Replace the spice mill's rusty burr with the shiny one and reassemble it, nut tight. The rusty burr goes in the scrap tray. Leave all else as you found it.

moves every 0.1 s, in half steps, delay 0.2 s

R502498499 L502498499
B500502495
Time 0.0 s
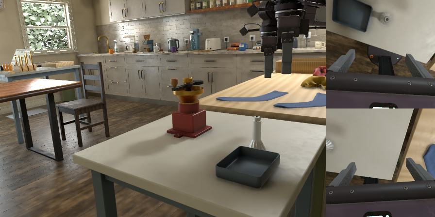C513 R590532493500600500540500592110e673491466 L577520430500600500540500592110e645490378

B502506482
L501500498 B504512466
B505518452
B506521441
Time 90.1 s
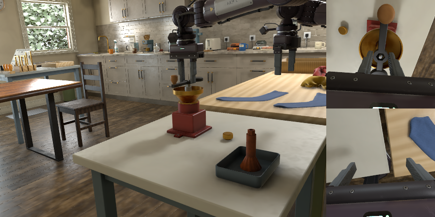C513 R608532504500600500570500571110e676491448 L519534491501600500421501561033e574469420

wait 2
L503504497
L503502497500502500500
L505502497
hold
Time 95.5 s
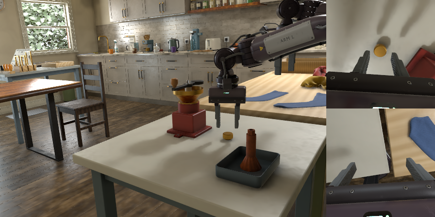C513 R608532504500600500570500571110e676491448 L547568465500600499405500531046e599488397

L501538498e491498505
L501532498e489498505
L501518498
hold
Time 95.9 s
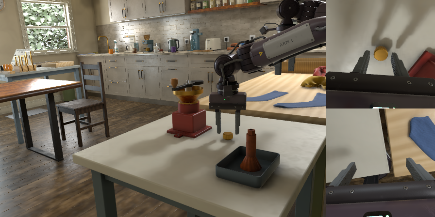C513 R608532504500600500570500571110e676491448 L548574465500600500405500531046e598488397

hold
L501498498501500502475
hold
L501500498500500500500
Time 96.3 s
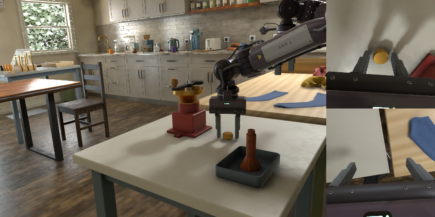C513 R608532504500600500570500571110e676491448 L548576465500600500405500531046e597488397

hold
hold
hold
hold
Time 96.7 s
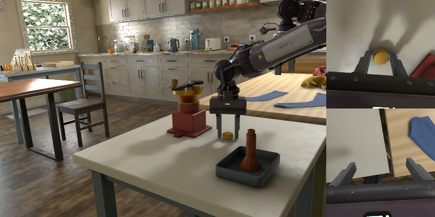C513 R608532504500600500570500571110e676491448 L548576465500600500405500531035e598488397

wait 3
L502476499500498500500
L500452500500494500500
L496426501500482500500
L491406506500470500500
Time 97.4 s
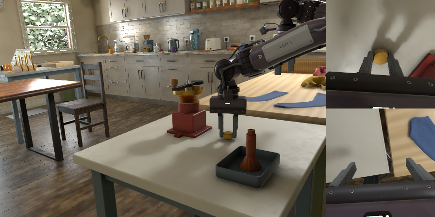C513 R608532504500600500570500571110e676491448 L548574465500600500405500531030e598488396

L485398514500464500500
L475400523500464500500
L465404530498464501500
L460408536498462499500
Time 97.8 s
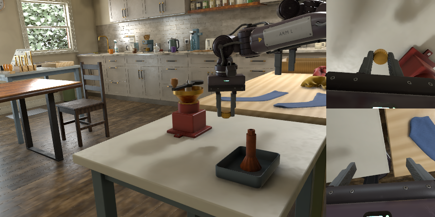C513 R608532503500600500570500571110e676491448 L546556467500600501401500511030e597489394

L452416544499462498500
L447424549500464500500
L440436555501464502500
L437448558501466502500
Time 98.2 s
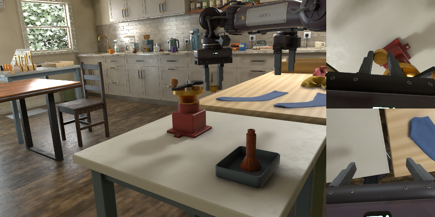C513 R608532504500600500570500571110e676491448 L536536475500600500402500483030e585484402

L441468551500470500500
L453488541501476502500
L475508523502486501500
L493520506502494501500e498484515
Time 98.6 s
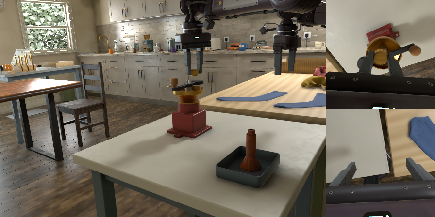C513 R608532504500600500570500571110e676491448 L522525487500600499409500458030e575471418

L501514498e499496504
Le497496505
L501498498500500500500
hold
